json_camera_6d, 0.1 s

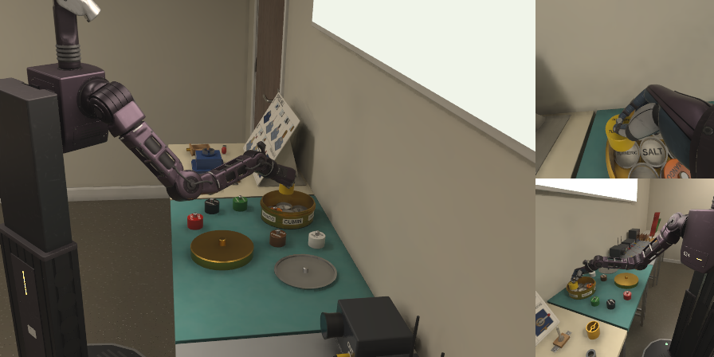R 69 5 1938, 9 36 93, 98 11 -13, 2, tips 14 28 105, 13 49 106, 6 37 57, -8 35 51, -18 34 46. Base. Camera 883, 5 -92 -40
{"arm": {"position": [0.069, 0.005, 1.938], "rotation": [0.149, -0.927, 0.345, 0.985, 0.108, -0.134], "gripper": 0.002, "thumb": [0.014, 0.028, 0.105], "index": [0.013, 0.049, 0.106], "middle": [0.006, 0.037, 0.057], "ring": [-0.008, 0.035, 0.051], "little": [-0.018, 0.034, 0.046]}, "base": [0.000, 0.000, 0.000]}

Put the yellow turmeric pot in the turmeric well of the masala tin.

{"arm": {"position": [0.069, 0.005, 1.938], "rotation": [0.149, -0.926, 0.345, 0.985, 0.108, -0.135], "gripper": 0.000, "thumb": [0.015, 0.034, 0.103], "index": [0.014, 0.043, 0.105], "middle": [0.005, 0.037, 0.058], "ring": [-0.008, 0.035, 0.051], "little": [-0.018, 0.034, 0.046]}, "base": [0.000, 0.000, 0.000]}
